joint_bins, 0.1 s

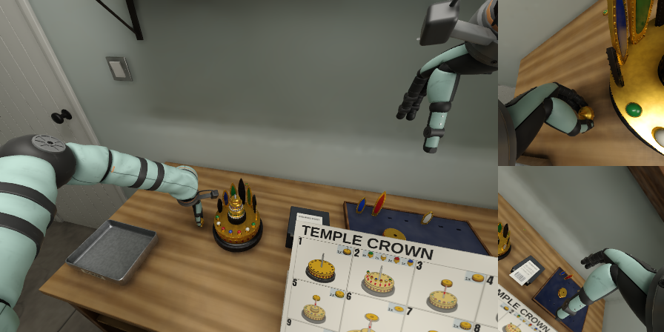R joints 127 68 -79 109 -118 105 -143, 449 -126 461, 0 0 -100, 100 0 0, 81, tips 13 -10 103, 18 89 104, 3 90 105. L joints 92 60 -118 84 98 -50 92, 538 319 30, -30 -17 -94, -82 -47 34, 20, tips 12 -24 104, 20 -57 105, 5 -55 105. Torso joints 274. Base. Head 15 31. Camera 131 24 597, 78 22 -59, 26 -97 -2

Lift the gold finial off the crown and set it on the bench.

128 128 128 128 128 128 128 255 128 128 128 128 128 128 128 128 128 127 127 128 127 127 129 129 17 128 130 129 128 127 128 128 127 128 128 128 128 128 128 128
